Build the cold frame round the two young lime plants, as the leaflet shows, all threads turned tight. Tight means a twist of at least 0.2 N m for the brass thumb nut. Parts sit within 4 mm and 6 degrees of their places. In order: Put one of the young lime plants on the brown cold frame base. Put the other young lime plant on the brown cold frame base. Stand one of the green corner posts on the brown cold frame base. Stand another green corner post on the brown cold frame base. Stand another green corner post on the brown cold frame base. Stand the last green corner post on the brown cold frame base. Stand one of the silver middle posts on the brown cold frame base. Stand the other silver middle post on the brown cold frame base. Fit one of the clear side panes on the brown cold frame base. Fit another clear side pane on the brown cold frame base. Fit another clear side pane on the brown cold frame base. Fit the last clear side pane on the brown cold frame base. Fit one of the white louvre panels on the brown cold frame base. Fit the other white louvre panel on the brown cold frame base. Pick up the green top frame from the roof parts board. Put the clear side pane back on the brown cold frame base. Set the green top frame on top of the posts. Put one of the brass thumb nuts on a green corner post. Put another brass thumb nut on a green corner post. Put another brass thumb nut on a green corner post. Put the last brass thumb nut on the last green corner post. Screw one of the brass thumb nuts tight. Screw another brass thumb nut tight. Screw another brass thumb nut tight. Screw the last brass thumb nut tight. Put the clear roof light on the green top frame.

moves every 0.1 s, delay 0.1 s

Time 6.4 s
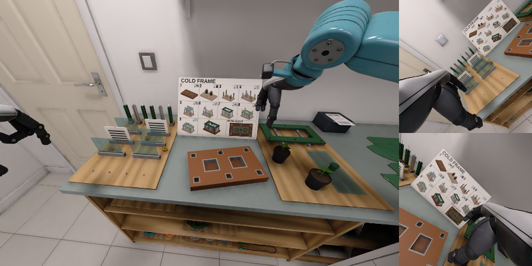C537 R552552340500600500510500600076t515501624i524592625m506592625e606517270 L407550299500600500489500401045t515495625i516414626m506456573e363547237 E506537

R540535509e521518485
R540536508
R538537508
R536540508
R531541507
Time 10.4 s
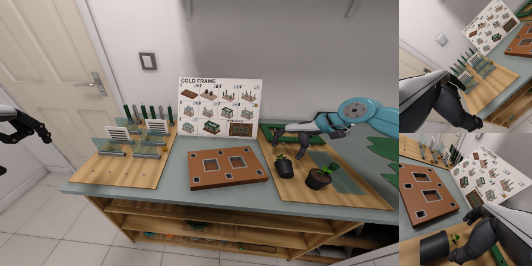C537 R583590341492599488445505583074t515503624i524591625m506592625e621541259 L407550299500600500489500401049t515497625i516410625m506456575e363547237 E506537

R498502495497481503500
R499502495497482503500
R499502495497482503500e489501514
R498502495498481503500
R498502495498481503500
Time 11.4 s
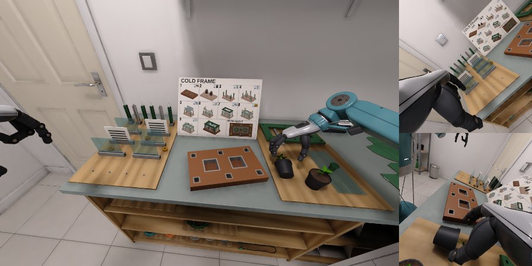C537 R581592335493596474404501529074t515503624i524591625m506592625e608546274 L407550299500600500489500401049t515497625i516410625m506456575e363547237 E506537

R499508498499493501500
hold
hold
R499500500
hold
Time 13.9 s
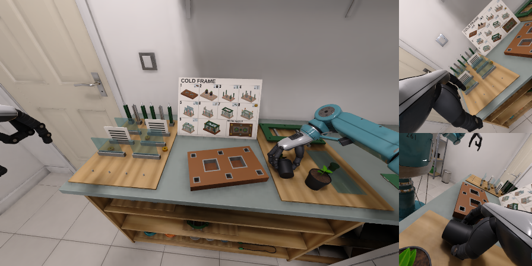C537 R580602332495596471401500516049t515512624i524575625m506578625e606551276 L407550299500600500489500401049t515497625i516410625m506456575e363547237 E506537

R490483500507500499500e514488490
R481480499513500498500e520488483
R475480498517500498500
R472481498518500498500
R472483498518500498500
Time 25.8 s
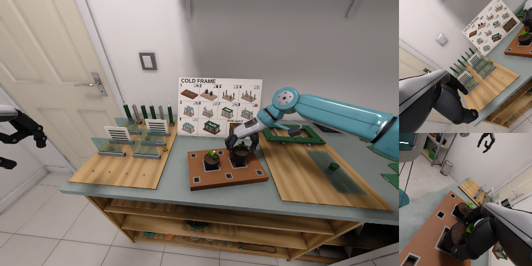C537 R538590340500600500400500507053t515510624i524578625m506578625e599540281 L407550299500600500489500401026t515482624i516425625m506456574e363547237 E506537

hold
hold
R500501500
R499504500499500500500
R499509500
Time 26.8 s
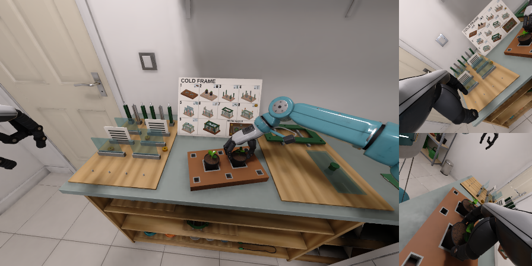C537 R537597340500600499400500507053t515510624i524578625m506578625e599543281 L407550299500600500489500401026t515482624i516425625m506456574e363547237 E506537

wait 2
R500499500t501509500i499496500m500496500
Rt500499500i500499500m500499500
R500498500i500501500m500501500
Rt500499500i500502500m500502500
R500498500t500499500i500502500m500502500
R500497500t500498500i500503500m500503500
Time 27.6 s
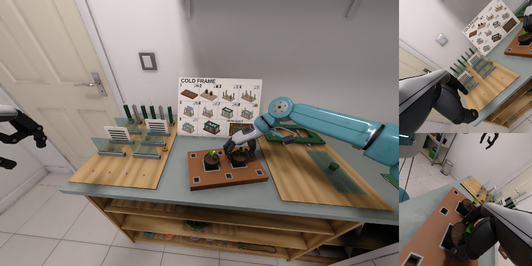C537 R537597340500600499400500507057t515508624i524580626m506580626e599543281 L407550299500600500489500401026t515482624i516425625m506456574e363547237 E506537

R500489500t500494500i500509500m500509500
R500480500t500495500
R501466500t500498500e501482498
R502455499t500501500e500477499
R505449497e502475496
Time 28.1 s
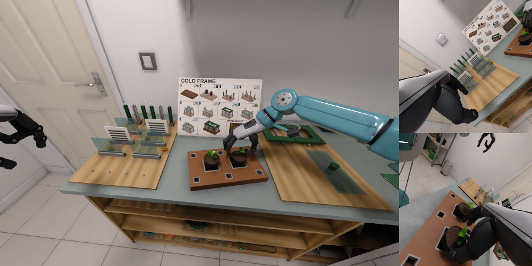C537 R537591340500600499400500507071t515503624i524588626m507589626e599539281 L407550299500600500489500401026t515482624i516425625m506456574e363547237 E506537

R508448495t500503500i500498500m500497500e503474494
R514450492t500508500i500492500m500492500
R518455489t500512500i500489500m500489500
R519466488500505500500t500503500i500499500m500499500
R518476489499510500500t500508499i499497499m500496499
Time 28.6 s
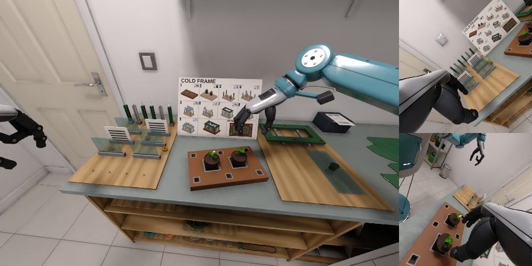C537 R543562336500600500400500507056t515511625i524582626m507582626e602527278 L407550299500600500489500401026t515482624i516425625m506456574e363547237 E506537

R519482489499515500500t500502500i500497500m500497500
R520486489500518500500t500499500i500499500m500499500
R522490487500519500500t500505500i500497500m500497500e524493473
R523492486500519500500t500502500i500498500m500498500e522494472
R524494485500519500500t500505500i500497500m500497500e522496470
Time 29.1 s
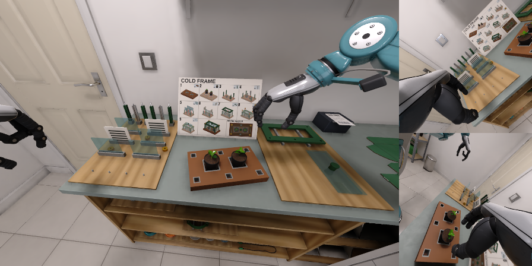C538 R554553330500600499406500533049t515515624i524579625m506579625e613523266 L407550299500600500489500401026t515482624i516425625m506456574e363547237 E506537

R526497485500519500500t500499500i500499500m500499500
R529498483500519500500m500501500
R531500481500519500500i500501500m500501500
R533501480500519500500
R533501481500519500500
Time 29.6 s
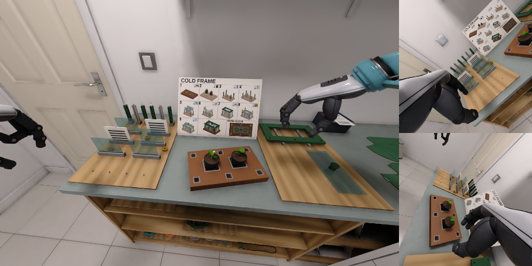C537 R566551322500600500421500561045t515517624i524577625m506577625e624523249 L407550299500600500489500401026t515482624i516425625m506456574e363547237 E506537

R533500481499519500500
R533500480499519500500
R534500480500518500500
R535501479500517500500
R540501476499517500500
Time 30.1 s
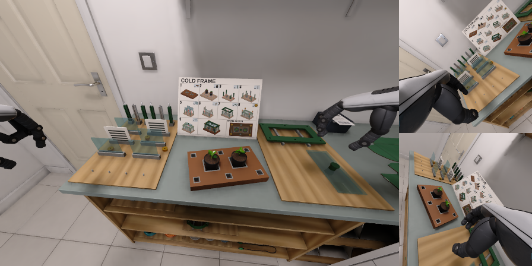C537 R585551310499600500450499586046t515516624i524577625m506577625e631530232 L407550299500600500489500401026t515482624i516425625m506456574e363547237 E506537

R543502474499518499500
R541502475500518499500
R536503479500519499500
R529503483500519500500
R522504487499518500500
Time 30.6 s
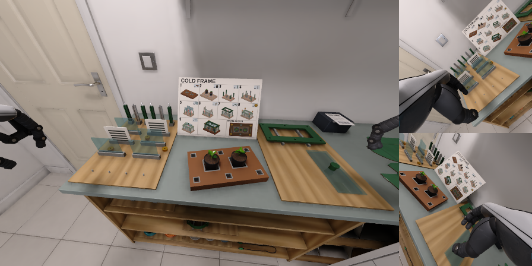C537 R606552298500600501480499598046t515516624i524577625m506577625e633539215 L407550299500600500489500401026t515482624i516425625m506456574e363547237 E506537

R514506492499515500500
R507507496500511499500
R502505499500506499500
hold
R500500500
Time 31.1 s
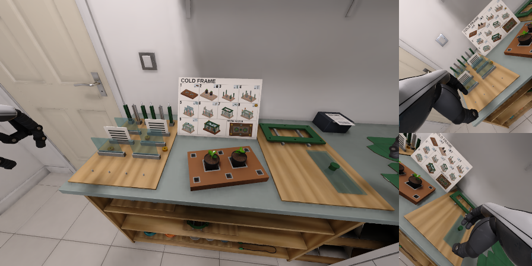C537 R613555294500600500504500600046t515516624i524577625m506577625e633542210 L407550299500600500489500401026t515482624i516425625m506456574e363547237 E506537

hold
hold
B501503496
B504510484
B508520468
B512529453
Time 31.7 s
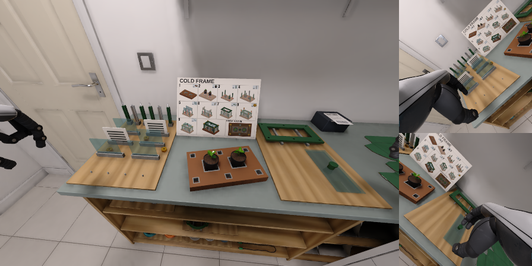C537 R613555294500600500504500600046t515516624i524577625m506577625e632542209 L407550299500600500489500401026t515482624i516425625m506456574e362547239 E506537

B515536442
B518540435
B519542432
B518541434
B515536441
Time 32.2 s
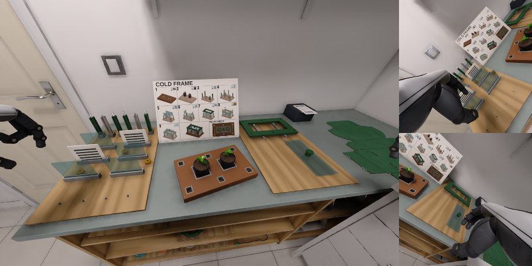C537 R613555294500600500504500600046t515516624i524577625m506577625e633542210 L407550299500600500489500401026t515482624i516425625m506456574e363547237 E506537

B512529453
B509520467
B505510483
hold
hold
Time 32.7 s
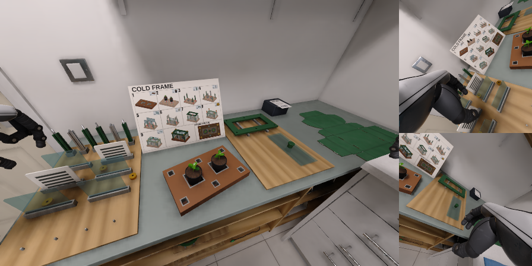C538 R613555294500600500504500600046t515516624i524577625m506577625e633542209 L407550299500600500489500401026t515482624i516425625m506456574e363547237 E506537

hold
hold
hold
hold
L501499506500497500500t500496500i499502500
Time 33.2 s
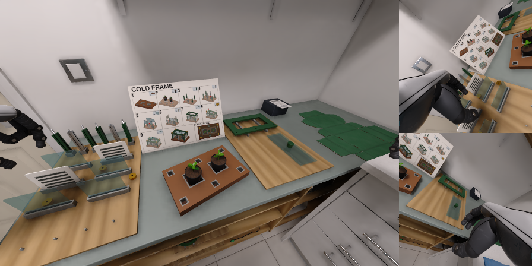C537 R613555294500600500504500600046t515516624i524577625m506577625e633542210 L407550299500600500489500401026t515482624i516425625m506456574e363547237 E506537

L501499514500495500500t500494500i499504500
L503502526501493500500
L504504537501493500500t500495500i500504500
L505506546501494500500t500496500i500504500
L506508550501494500500i500504500
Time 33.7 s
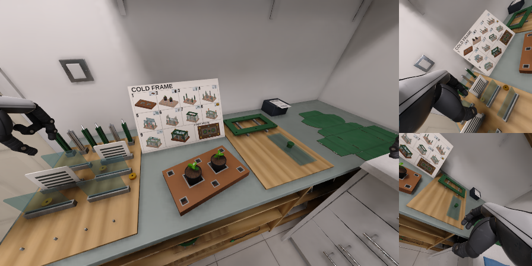C537 R613555294500600500504500600046t515516624i524577625m506577625e633542210 L408550309500600500498500400018t515476624i515429625m506456574e363541242 E506537

L506509552501494500500t499500500i501500500
L506509552501494500500t500493499i501507499m500500499
L505509553501493500500t500499500i500502500m499500500e515479534
L505509553502493500500t501496499i500504499m500500499
L506510552502493500500t500503500i499499500m500500501
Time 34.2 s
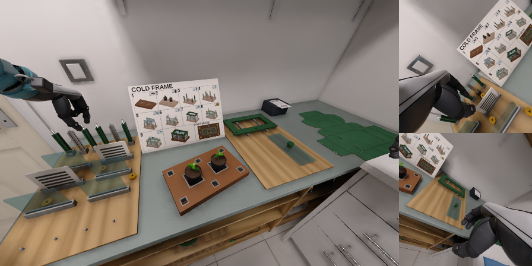C537 R613555294500600500504500600046t515516624i524577625m506577625e633542210 L411555336500600500510500400010t515470624i516435625m506456574e369527257 E506537

L506510551502493500500
L506513551501493500500
L505516550501493500500i500500501
L505522545502492500500
L504526536502492500500e521508527
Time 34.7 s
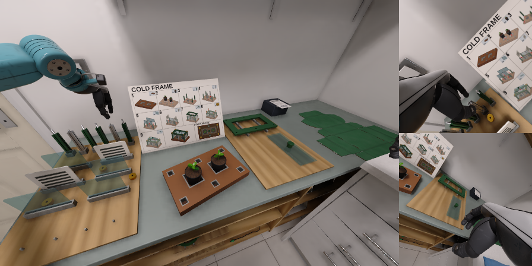C537 R613555294500600500504500600046t515516624i524577625m506577625e633542210 L414561363500600500522501403013t515473624i515433625m506457574e382520276 E506537

L502524522e513509518
L501519510e504508507
L501510503
hold
hold
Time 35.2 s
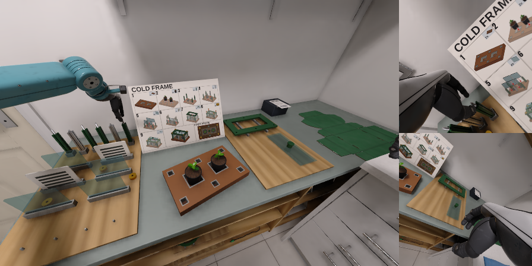C537 R613555294500600500504500600046t515516624i524577625m506577625e633542210 L415571373500600502529502404013t515473624i515434626m506457574e388523284 E506537

hold
hold
hold
L500506500e501498500
L499513499e501498501
L500520499e500502501
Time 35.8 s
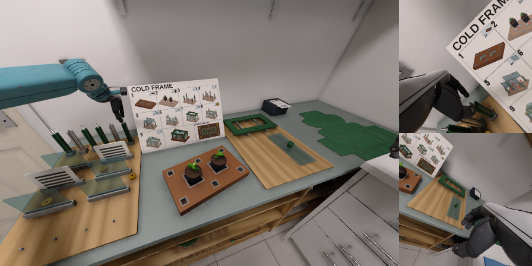C537 R613555294500600500504500600046t515516624i524577625m506577625e633542210 L415573373499600502529502404013t515473624i515434626m506457574e388522284 E506537

L500523499t500498501i500504500e499505501
L500521500t500496501i500506500e500505502
L500515500t500495500i500507500e502501500
Lt500494500i501507500
L500502500t500494500i501507500
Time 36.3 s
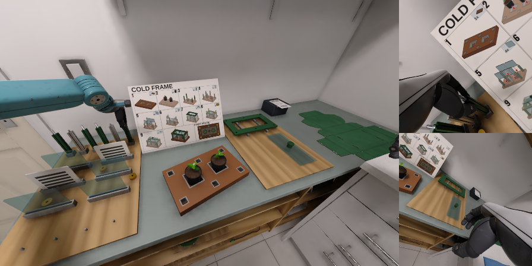C537 R613555294500600500504500600046t515516624i524577625m506577625e633542210 L415583373499600502529502404006t515469625i515440626m506457575e388524285 E506537

Lt500496499i501505498
Lt501491497i502510496m500500497
Lt501485494i502515493
Lt501484494i502516494m500500497
Lm500500497
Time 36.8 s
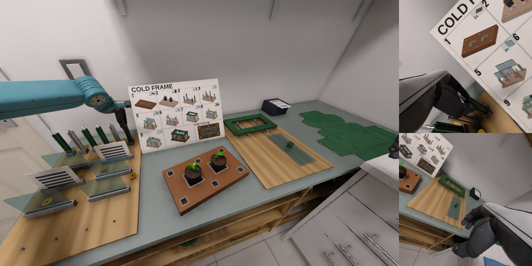C537 R613555294500600500504500600046t515516624i524577625m506577625e633542210 L415583373499600502529502404003t515468625i516442625m506456572e388524285 E506537

L500495500t502484495m500500497
L500486500t502485495m500500497
L500473500m500500497
L500460500
L500452496m500500497
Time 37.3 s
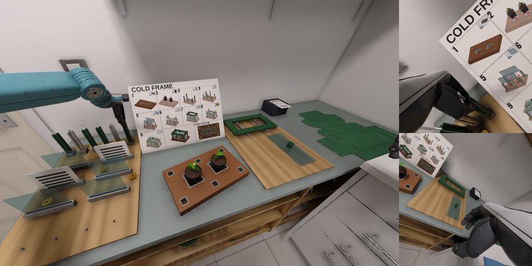C537 R613555294500600500504500600046t515516624i524577625m506577625e633542210 L415575373500600502529502404003t515467624i516442626m506456568e388522284 E506537

L499449490
L497456479500503500500m500500497
L495469466499509500500e478498474
L494483455499514500500e469509466
L493493449499515500500m500499498e467516462
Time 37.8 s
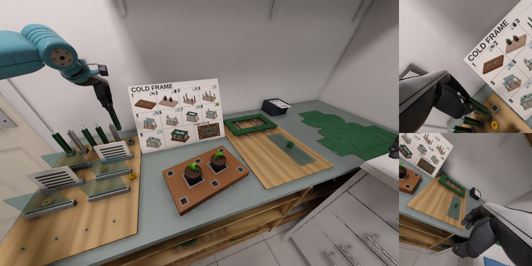C537 R613555294500600500504500600046t515516624i524577625m506577625e633542210 L414554362500600502521502402003t515467624i516442626m506456564e384515276 E506537

L493498447499514501500e469521461
L493500446499514500500
L493500446499514500500
L493501446498514500500
L493501448498514500500
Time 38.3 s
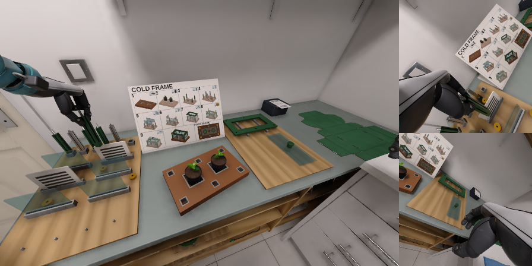C537 R613555294500600500504500600046t515516624i524577625m506577625e633542210 L410553335500600502495502400004t515467624i516442626m506455562e368527256 E506537

L494500450498513500500
L495500458498511500500
L496501470498508500500
L497501483499505500500
L499501493499502500500
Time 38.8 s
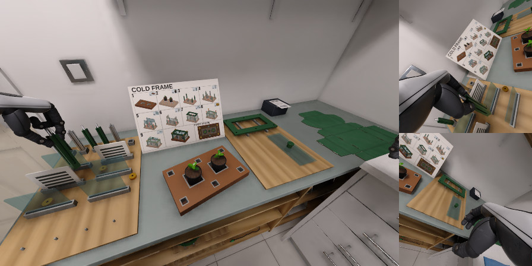C537 R613555294500600500504500600046t515516624i524577625m506577625e633542210 L407553314500600501476501403004t515467624i516442626m506455562e363543242 E506537

hold
hold
hold
hold
hold
Re500499500 L500499500e500504503
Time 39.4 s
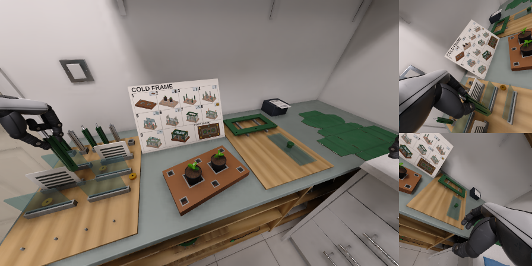C537 R613555294500600500504500600046t515516624i524577625m506577625e633542210 L407554313500600500475500403004t515467624i516442626m506455562e363544241 E506537

Le501505503
hold
Re500498499 L500500500e501505504
Re500502501 Le502508505
Le501507505
